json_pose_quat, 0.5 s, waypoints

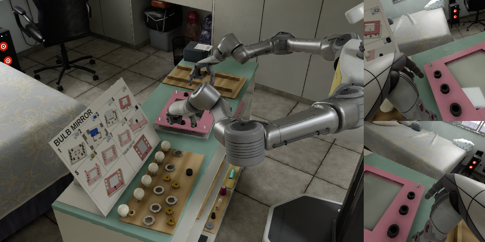R 680 -128 901, 1 31 -95, 100 2 1, 56, tips 11 1 134, 16 101 136, 7 47 80, -11 43 71. L 661 178 901, 4 -31 -95, -100 -10 -1, 56, tips 11 -2 134, 16 -101 135, 7 -47 80, -11 -43 71. Base. Camera 242 1255 1740, 29 -76 -59, -93 -36 -1
{"right": {"position": [0.680, -0.128, 0.901], "rotation": [0.109, -0.690, -0.706, -0.116], "gripper": 0.056, "thumb": [0.011, 0.001, 0.134], "index": [0.016, 0.101, 0.136], "middle": [0.007, 0.047, 0.080], "ring": [-0.011, 0.043, 0.071]}, "left": {"position": [0.661, 0.178, 0.901], "rotation": [0.102, 0.731, -0.664, 0.119], "gripper": 0.056, "thumb": [0.011, -0.002, 0.134], "index": [0.016, -0.101, 0.135], "middle": [0.007, -0.047, 0.080], "ring": [-0.011, -0.043, 0.071]}, "base": [0.000, 0.000, 0.000]}

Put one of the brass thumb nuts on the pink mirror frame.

{"right": {"position": [0.680, -0.129, 0.901], "index": [0.016, 0.100, 0.136]}, "left": {"position": [0.661, 0.177, 0.901], "rotation": [0.101, 0.731, -0.665, 0.119], "index": [0.016, -0.100, 0.135]}}
